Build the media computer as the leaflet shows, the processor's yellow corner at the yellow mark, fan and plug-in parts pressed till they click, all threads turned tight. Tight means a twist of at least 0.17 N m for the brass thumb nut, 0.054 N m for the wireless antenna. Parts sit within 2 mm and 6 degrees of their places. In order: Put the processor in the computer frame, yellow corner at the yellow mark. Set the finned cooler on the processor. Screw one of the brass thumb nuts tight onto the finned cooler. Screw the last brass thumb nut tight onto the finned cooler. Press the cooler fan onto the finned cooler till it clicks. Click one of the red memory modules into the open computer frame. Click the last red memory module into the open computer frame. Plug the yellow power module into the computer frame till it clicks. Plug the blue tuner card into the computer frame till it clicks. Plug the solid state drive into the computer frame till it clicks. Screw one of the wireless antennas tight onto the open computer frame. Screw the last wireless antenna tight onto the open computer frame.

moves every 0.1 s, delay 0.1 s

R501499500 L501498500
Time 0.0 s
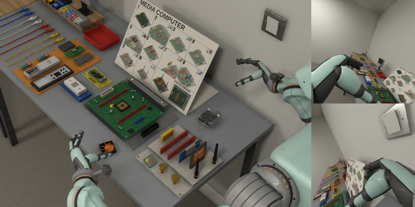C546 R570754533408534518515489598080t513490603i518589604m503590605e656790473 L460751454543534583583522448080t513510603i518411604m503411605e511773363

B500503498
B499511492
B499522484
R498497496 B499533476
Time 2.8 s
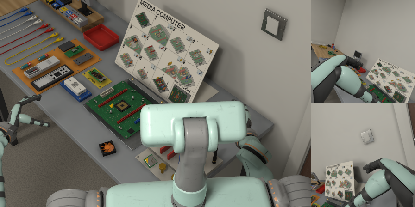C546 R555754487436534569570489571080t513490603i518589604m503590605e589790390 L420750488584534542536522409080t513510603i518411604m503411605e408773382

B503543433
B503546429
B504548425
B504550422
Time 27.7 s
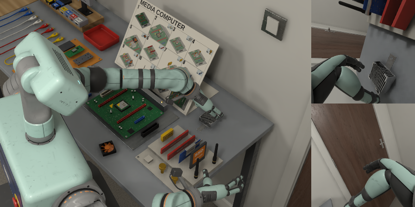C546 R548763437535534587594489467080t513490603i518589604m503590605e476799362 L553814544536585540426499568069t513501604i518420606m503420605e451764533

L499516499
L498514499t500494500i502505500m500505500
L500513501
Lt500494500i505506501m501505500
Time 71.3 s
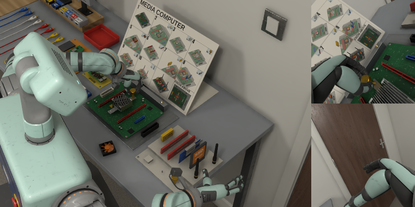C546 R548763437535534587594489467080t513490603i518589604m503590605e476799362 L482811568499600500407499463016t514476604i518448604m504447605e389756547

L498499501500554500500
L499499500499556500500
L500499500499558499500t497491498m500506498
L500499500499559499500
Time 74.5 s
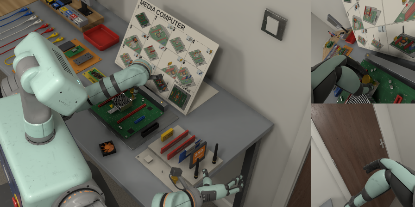C546 R548763437535534587594489467080t513490603i518589604m503590605e476799362 L482811570501600500543500410018t513478604i518448605m503448605e423786524

L499499498500549500500
L499499498499556500500
L499499498499559500500
L499500498499559500500
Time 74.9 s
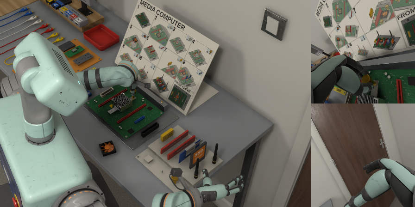C546 R548762437535534587594489467080t513490603i518589604m503590605e476799362 L482811569500600501482501402016t513477604i519448605m503448605e403774538

L499499498500559500500
L499500498499558500500
L498500498499556500500
L498499499500553500500
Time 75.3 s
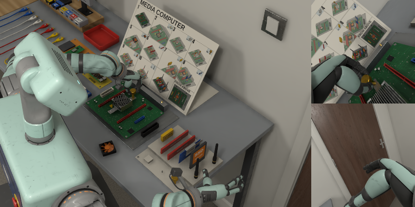C546 R548763437535534587594489467080t513490603i518589604m503590605e477799362 L482811569499600500412499452016t513477604i519448605m503448605e390756547

L498499501500553500500
L499499501499555499500
L499499500499557499500
L499499500499559499500t499490497
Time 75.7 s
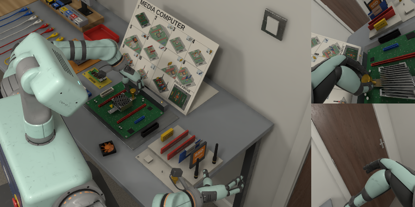C546 R548763437535534587594489467080t513490603i518589604m503590605e476799362 L482811569499600501405499531016t514476604i519448606m503448605e395752550

L499499500500560500500
L500499499500559500500
L500499499500555500500t499493498i499508498m501504499
L500498500500534500500t500497500i500502500m500501500
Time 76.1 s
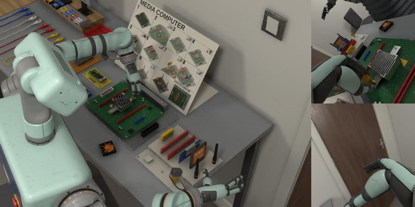C546 R548763437535534587594489467080t513490603i518589604m503590605e476799362 L481811569501600500463500593016t514477604i519448606m503448605e417754551

L500498500500507501500t501500500i500499500m500499500
L500499499501477501500t500501500i500499500m500499500
L500499499500454500500t500502500i500498500m500498500
L499499499500445499500t500502500i500498500m500497500
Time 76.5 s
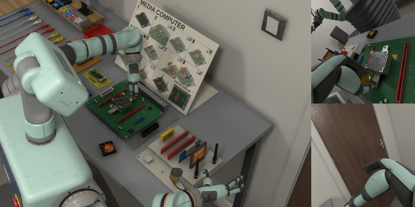C546 R549763437535534587594489467080t513490603i518589604m503590605e476799362 L482811569500600500476499597019t514478604i519446606m503447605e421754551

L499498499500443499500t500503500i500497500m500496500
L500497499500442499500t500501499i500497499
L501497499500442499500
L501498499500445499500t500499500e470485498
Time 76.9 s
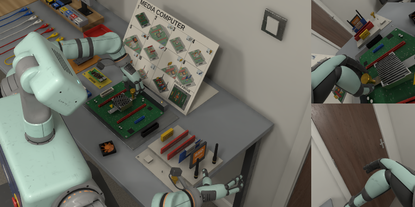C546 R548762437535534587594489467080t513490603i518589604m503590605e476799362 L481811569499600501411499546025t514480604i519443606m503443605e399753550

L501499498500449498500t499500501i499498500m500499500e480497495
L501498497500449498500e488516490
L501498498500447499500i499499500m500499500
L500498500500444499500
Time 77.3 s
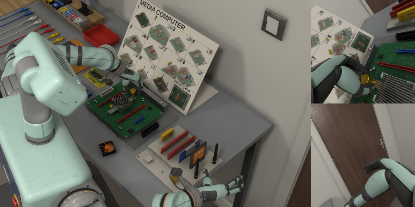C546 R548763437535534587594489467080t513490603i518589604m503590605e476799362 L482811569499600500405499468026t514480604i519441605m503442605e389752548

L500497501501443500500
L500497500501442500500
L500498500501442500500t499499500i500501500m500501500
L500498500501442501500t499495500i500505500m500505500e556545469
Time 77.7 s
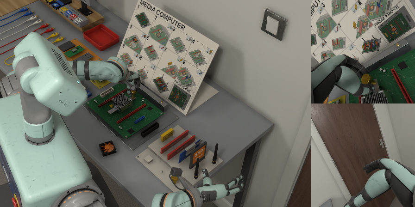C546 R548763437535535587594489467080t513490603i518589604m503590605e477799362 L482811569501600499462499407026t513480605i518440605m503441605e397768542

L500497499500442501500
L500498497500457502500t500499500i500505500m500506500e557533457
L500500497500480503500i500505500m500506500
L499500498500494502500i500505500m500506500
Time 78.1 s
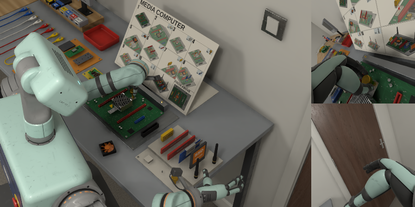C546 R548763437535535587594489467080t513490603i518589604m503590605e476799362 L482810570503600500534499406021t512479605i518445605m503446605e421785526

Lt501495499i500502499m501502499
L499499498500515501500t501490498i499503498m501502498
L500499498500539501500t501485496i499506497m500503497
L500500498500554500500t501488497i499506498m500504498
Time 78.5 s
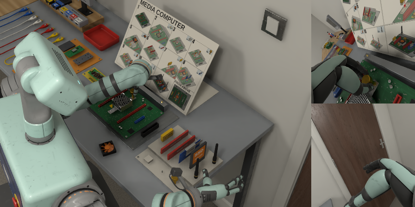C546 R548763437535534587594489467080t513490603i518589604m503590605e476799362 L482811569501600500536500407018t513478605i518447605m504448606e420785526

L499500499499559500500t501488497i500507498
L499499499499559501500
L499499498500559501500t500488497
L499500498500559500500
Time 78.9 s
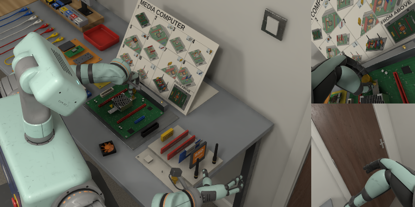C546 R548762437535534587594489467080t513490603i518589604m503590605e476799362 L482811569500600500455500411016t513476604i518447605m503448605e397767542

L499500498499558500500
L499499499499556500500e497470513
L499499501500553499500
L499499501500553499500
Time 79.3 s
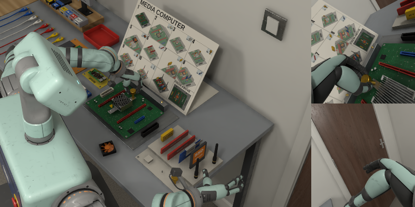C546 R548763437535534587594489467080t513490603i518589604m503590605e477799362 L482811569499600500403499477016t513476604i518447605m503447605e390751549

L499499500499556500500
L500499500499558500500t498490497m501505498
L500499499499559499500
L500499499500560499500
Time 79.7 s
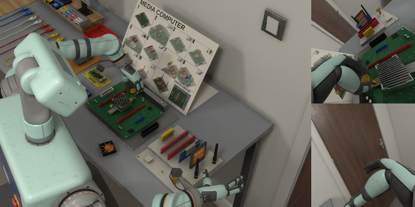C546 R548763437535534587594489467080t513490603i518589604m503590605e477799362 L481811569499600500417499556016t514475604i518447605m503447605e401754551

L500499499500560500500
L500498499500550500500t499494498i499505499m500503499
L501498499500526500500t500499500i500501500m500501500
L501498499500498500500t500501500i500499500m500499500
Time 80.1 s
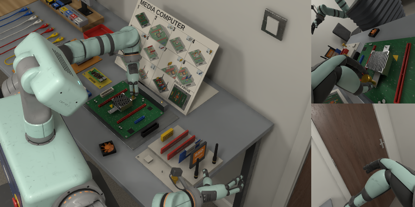C546 R548763437535535587594489467080t513490603i518589604m503590605e477799362 L481811569501600500485500599016t513476604i518447605m503447605e424754551

L500499498500470500500t500501500i500499500m500498500
L499499499500451500500t500502500i500498500m500497500
L499498499500444500500t500502500i500497500m500497500
L500498499500442499500t500502500i500497500m500497500
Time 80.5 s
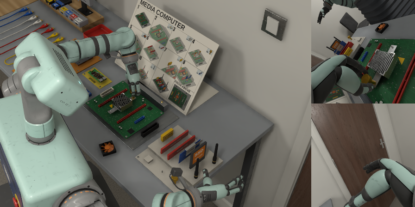C546 R548763437535534587594489467080t513490603i518589604m503590605e476799362 L482811569499600500451499587021t513478604i519445605m503445605e414755551

L501498499500442499500
L501497499500444499500m500498500
L500497499500447498500
L500499497500450498500i499499500m500499500e482501494
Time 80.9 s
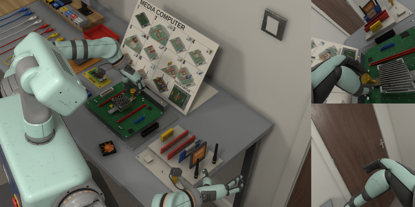C546 R548762437535534587594489467080t513490603i518589604m503590605e477799362 L482811569498600500402498519025t513480604i519442605m503442605e394751550

L501499497500449499500e491524487
L501498500500446499500
L500497501501443499500
L500497500501442500500
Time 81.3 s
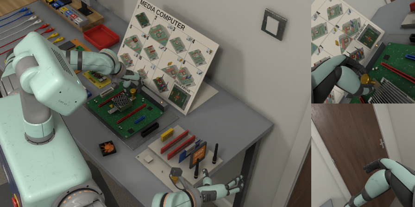C546 R548762437535534587594489467080t513490603i518589604m503590605e476799362 L482811569499600499411499453026t513480604i518441605m503441605e390757546

L500498500501442501500
L500498500501442501500t500498500i500503500m500503500
L500498499501441501500t500495500i500505500m500505500
L500497499501444501500i500505500m500505500e566543455
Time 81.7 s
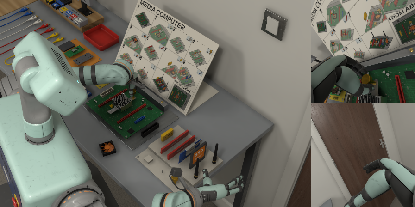C546 R548763437535535587594489467080t513490603i518589604m503590605e476799362 L482811569502600499490499401026t513480604i518441605m503442605e404774538

L500498498500464502500t499500500i500506500m500505500
L499500497t500500499i500506500m500505500
L498500498t500498500i500501500m500501500
Lt501493499i500504499m500502499
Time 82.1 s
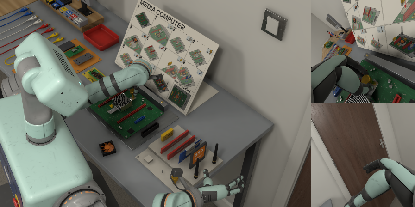C546 R549763437535534587594489467080t513490603i518589604m503590605e476799362 L482811569502600500543499410019t512479605i518447606m503447606e422786525

L500499498500503501500t501488497i500506497m500503498
L501499499500521501500t501487497i499509497
L500499499500543500500
L498499499500555500500m501504498
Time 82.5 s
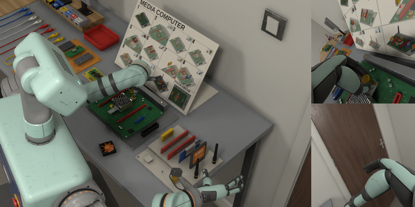C546 R548763437535534587594489467080t513490603i518589604m503590605e476799362 L482811569501600500531500405016t513476604i518447605m503447605e418784529

L498499499499558500500
L499499498499559501500t499489497
L499500498500559500500
L499500498499558500500
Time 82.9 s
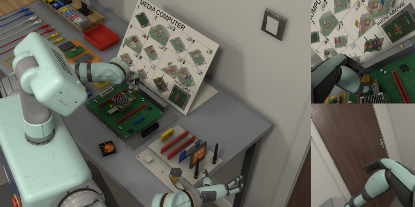C546 R548763437535534587594489467080t513490603i518589604m503590605e476799362 L482811569500600500449500414016t514476604i517447605m503447605e396766543

L498500498499557500500
L498499500500554499500e500466514
L498499501500551499500
L499499501500552500500
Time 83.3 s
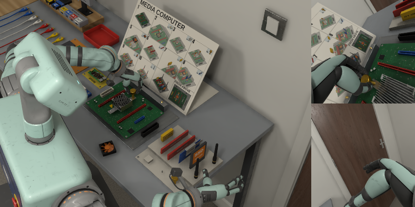C546 R548763437535534587594489467080t513490603i518589604m503590605e477799362 L482811568499600500402499482016t512476604i517447605m503447605e390749550

L499499501500556500500
L499499500499558499500
L500499500499559499500
L500499500500560500500
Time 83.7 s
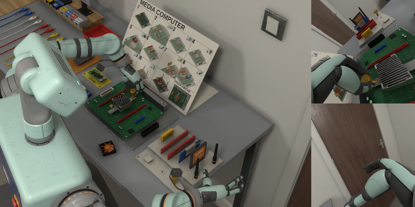C546 R548763437535534587594489467080t513490603i518589604m503590605e476799362 L481811569499600501414499550016t514476604i517447606m503447605e402753551

L500499499500559500500
L501499499500545500500t499495499i500505499m500502500
L501498499500521500500t501500500i500499500m500501500
L500498499500492500500t500501500m500499500
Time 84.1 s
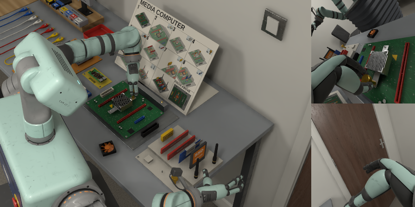C546 R548763437535535587594489467080t513490603i518589604m503590605e476799362 L481811569501600500487500599017t514476604i518447606m503447605e424753551

L500499499500465500500t499501500i500499500m500498500
L500499499500449500500t499502500i500498500m500497500
L499498499500443500500t500502500i500497500m500497500
L499498499500442500500t500503500i500497500m500497500
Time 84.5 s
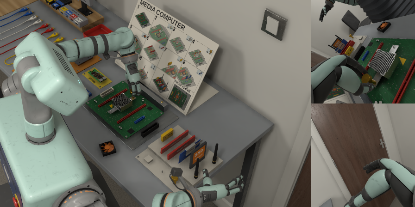C546 R548763437535534587594489467080t513490603i518589604m503590605e476799362 L482811569500600500448500585021t514478605i518444606m503445605e413754551

L500498499500442499500t500501500
L501498499500445499500i500498500
L501498498500449499500m500499500
L501498497500451499500t499500500m500499500e485498496
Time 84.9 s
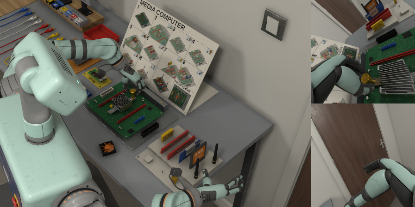C546 R548762437535534587594489467080t513490603i518589604m503590605e476799362 L482811569498600500401498516026t514480605i518441606m503442605e394749551

L500498497500450499500e491522489
L500498500501446499500
L500498501501443499500i500500499
L500498501501442499500
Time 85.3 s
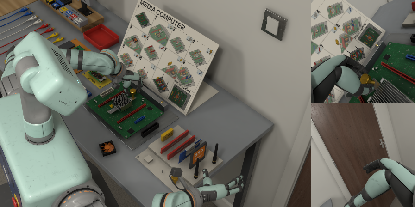C546 R548763437535534587594489467080t513490603i518589604m503590605e476799362 L482811569499600499418499442027t513480605i518440606m503441605e390755547

L500498500501442500500
L500498499501442501500t500497500i500503500m500503500
L500498499501442502500t500495500i500504500m500505500
L500497499500446502500t500495500i500504500m500505500e562543458
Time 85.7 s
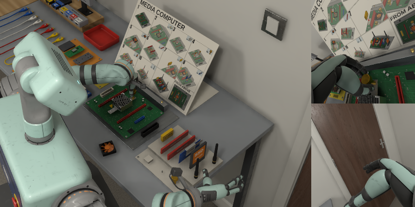C546 R548763437535535587594489467080t513490603i518589604m503590605e476799362 L482811569502600499481499402027t513480605i518441605m503441605e404772540

L500498498500466502500t500499500i500504500m500505500
L499500497501488502500i500504500m500505500e521513480
L499500498501497501500i500504501m500500499
L498500498500503501500t501495499i500501500m500501499e501503496
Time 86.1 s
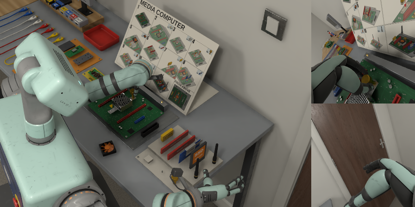C546 R549763437535534587594489467080t513490603i518589604m503590605e476799362 L482811569501600500544500410019t512478605i518446605m503447606e422785527

L499499499500524501500t501490498i500503499m500503499e474491517
L500499499500546500500t501486496i499506497m500504499
L499499499500557500500i499507497m500505498
L498499499499559501500t499488497
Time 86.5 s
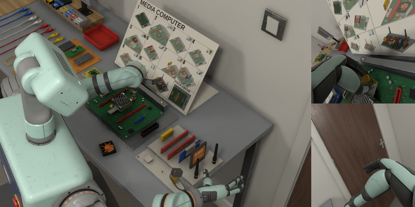C546 R549763437535534587594489467080t513490603i518589604m503590605e476799362 L482811569501600501511501401017t514476604i518447605m503447605e411780533

L499499499499559501500m501505498
L499499499500559500500i500507498
L499499499499559499500
L498500499499557500500
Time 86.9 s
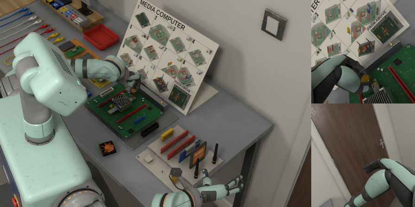C546 R548763437535534587594489467080t513490603i518589604m503590605e477799362 L482811569499600500430500429016t514476604i517447605m503447605e392761545

L498499500500553499500
L499499501500551499500e510492506
L499499501500553500500
L499499500499556500500t497489496
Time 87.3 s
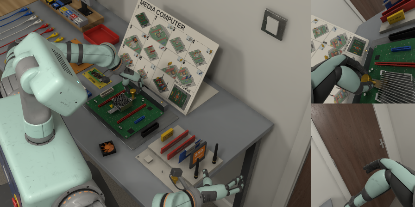C546 R548763437535534587594489467080t513490603i518589604m503590605e477799362 L482811569499600501400499503016t514476605i518447605m503447605e391750550

L500499500499558499500
L500499500499559499500
L500498499500559500500
L501498499500559500500t497490497i500506498
